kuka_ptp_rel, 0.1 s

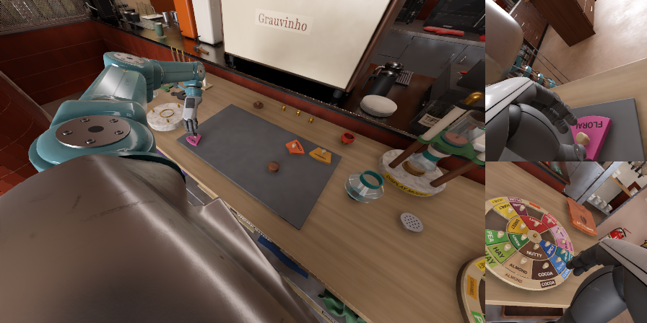R joints -5 49 49 139 55 -108 27, 328 -460 202, 0 0 -100, 94 -34 0, 96, tips 15 -12 123, 21 106 124, 4 106 125. L joints 81 78 -97 51 114 -105 -161, 285 615 60, 0 1 -100, 67 74 1, 25, tips 15 -27 124, 24 -67 125, 6 -67 125. Torso joints 314. Base. Head 52 52. Camera 113 59 523, 39 49 -78, 78 -62 0

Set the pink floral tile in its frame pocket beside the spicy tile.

L: PTP_REL {A1 -0.98, A2 -0.30, A3 -0.10, A4 -0.21, A5 0.46, A6 0.89, A7 -0.29}
L: GRIP(8.6)
L: SET_thumb({thumb_x 0.0, thumb_y -4.0, thumb_z 0.0})
L: SET_index({index_x 0.0, index_y 5.0, index_z 0.0})
L: SET_middle({middle_x 0.0, middle_y 5.0, middle_z 0.0})
